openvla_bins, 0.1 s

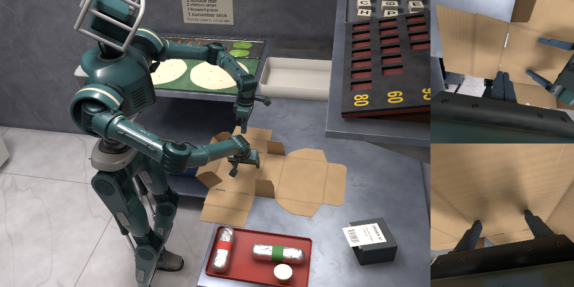R 120 81 1861, 17 36 92, -97 -9 22, 86. L 115 -54 1891, -2 83 56, -26 54 -80, 0. Base. Camera 2128, -6 -78 -62

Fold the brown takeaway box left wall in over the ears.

128 128 128 128 128 128 200 144 128 123 126 132 119 12 128 128 128
